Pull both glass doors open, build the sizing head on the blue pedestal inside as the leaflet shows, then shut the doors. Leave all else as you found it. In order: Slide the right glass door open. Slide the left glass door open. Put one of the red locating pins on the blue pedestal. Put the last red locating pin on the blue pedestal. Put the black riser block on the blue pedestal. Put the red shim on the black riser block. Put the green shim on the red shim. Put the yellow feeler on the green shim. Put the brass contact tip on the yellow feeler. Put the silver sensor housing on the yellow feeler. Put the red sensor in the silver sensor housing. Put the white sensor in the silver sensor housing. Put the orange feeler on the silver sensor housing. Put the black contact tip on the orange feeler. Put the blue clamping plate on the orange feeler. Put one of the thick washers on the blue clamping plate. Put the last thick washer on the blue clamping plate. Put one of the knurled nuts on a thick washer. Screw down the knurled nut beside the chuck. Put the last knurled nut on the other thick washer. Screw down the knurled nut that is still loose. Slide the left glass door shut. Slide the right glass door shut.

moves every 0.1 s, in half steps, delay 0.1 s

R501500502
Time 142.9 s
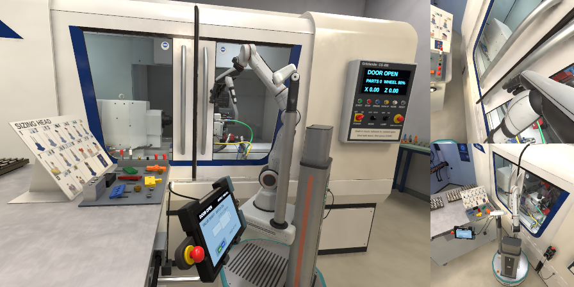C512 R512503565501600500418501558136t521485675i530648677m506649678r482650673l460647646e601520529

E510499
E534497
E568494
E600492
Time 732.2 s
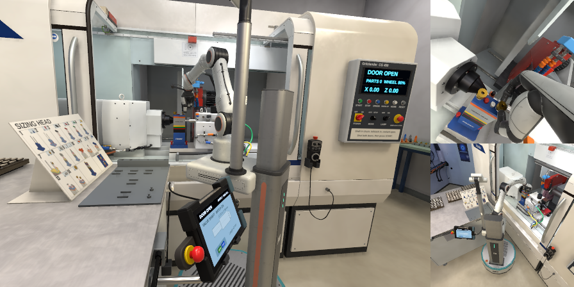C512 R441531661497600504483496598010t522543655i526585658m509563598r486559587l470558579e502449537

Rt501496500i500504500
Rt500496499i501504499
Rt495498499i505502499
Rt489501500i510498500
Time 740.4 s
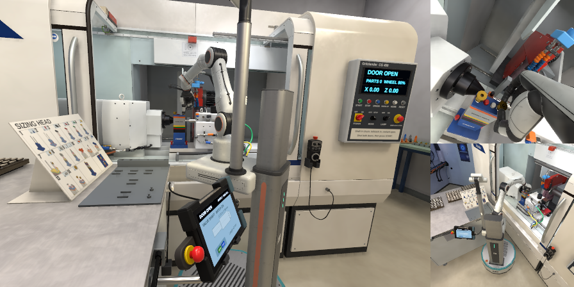C512 R441531661497600504497496600007t523545654i525586656m509561595r486557584l470557576e500449537

R503498496499534498500
R503498496499532498500
R503498496499532498500m500502498r499502499l500501499
R503498496499534498500
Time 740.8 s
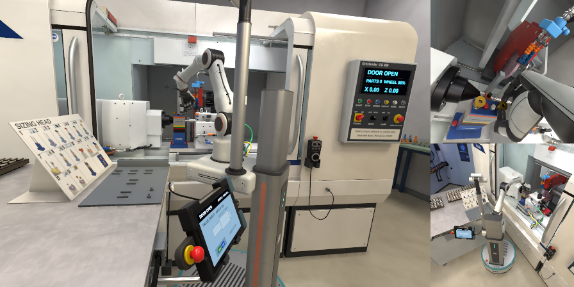C512 R441531661499600505524496597008t522545654i525586656m509562590r486558581l469558573e496451539

R503498496499534498500
R503498496499532498500t505515494r500502499
R501498497499530498500
R501498497500518500500
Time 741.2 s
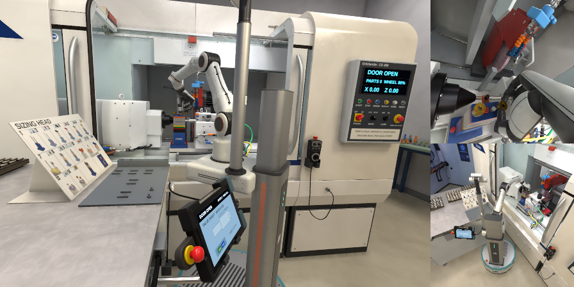C512 R441531660500600505547496588009t522545654i525586656m509564589r485560580l469559572e491454542

hold
R503498496
R501498497
hold
hold
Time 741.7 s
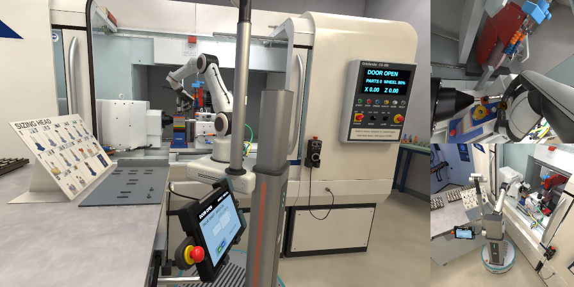C512 R441531660501600505553496585009t522545654i525586656m509564589r486561579l469559572e489456544

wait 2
Rt505512495i502489495
Rt502505498i501496498
Rt500499500i500501500
Rt500499500
Rt500498500i499501500
Rt500498500i499502500
Rt500495500i499506500m500499502r500499501l500499501
Rt501492500i499510499m500499508r500496504l501498505
